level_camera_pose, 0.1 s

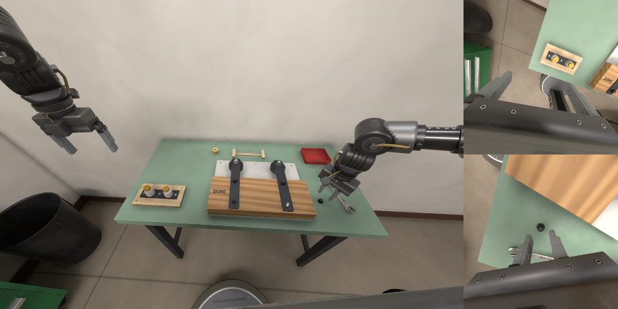R 377 542 331, 0 100 0, -62 0 78, 33. L -416 310 342, 0 100 0, 100 0 7, 110. Base. Camera 1455, 0 70 71, 100 0 0
R594636333500600500438500578033 L396577336500600500600500507110 B500500500

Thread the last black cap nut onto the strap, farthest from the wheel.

R594638333500600500426500568033
